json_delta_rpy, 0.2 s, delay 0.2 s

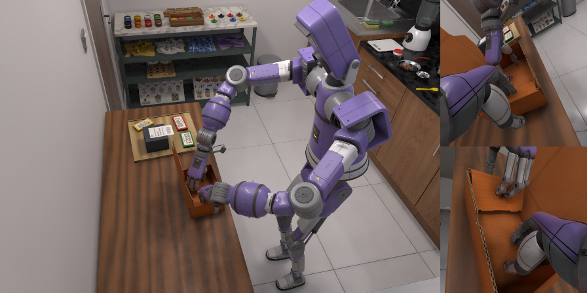R 521 -40 860, -4 -4 -100, 63 78 -6, 40, tips 15 20 124, 21 75 126, 4 75 125, -13 75 121. L 496 116 903, 0 -1 -100, -26 97 -1, 53, tips 15 -16 124, 22 -80 125, 4 -87 125, -13 -84 122. Base. Camera 668 978 2030, -17 -72 -67, -98 20 2

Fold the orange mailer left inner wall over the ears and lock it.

{"right": {"grip": 0.43}, "left": {"position": {"x": 3.0, "y": -0.8, "z": -4.4}, "rotation": {"roll": 0.0, "pitch": 0.0, "yaw": -2.5}, "grip": 0.53, "ring": {"ring_x": 0.0, "ring_y": 1.1, "ring_z": -0.1}}}
